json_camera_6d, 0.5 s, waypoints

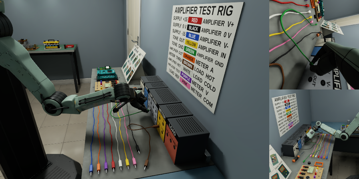R 61 115 957, 65 64 42, -14 -44 89, 0, tips 18 42 148, 22 67 150, 8 54 75, -13 52 68. Base. Camera 576, 1 -90 -44
{"arm": {"position": [0.061, 0.115, 0.957], "rotation": [-0.749, 0.632, 0.197, -0.139, -0.442, 0.886], "gripper": 0.000, "thumb": [0.018, 0.042, 0.148], "index": [0.022, 0.067, 0.150], "middle": [0.008, 0.054, 0.075], "ring": [-0.013, 0.052, 0.068]}, "base": [0.000, 0.000, 0.000]}

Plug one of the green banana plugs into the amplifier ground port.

{"arm": {"position": [0.068, 0.114, 0.960], "rotation": [-0.771, 0.610, 0.182, -0.139, -0.441, 0.887], "gripper": 0.000, "thumb": [0.020, 0.062, 0.142], "index": [0.025, 0.049, 0.143], "middle": [0.008, 0.054, 0.075], "ring": [-0.013, 0.052, 0.068]}, "base": [0.000, 0.000, 0.000]}
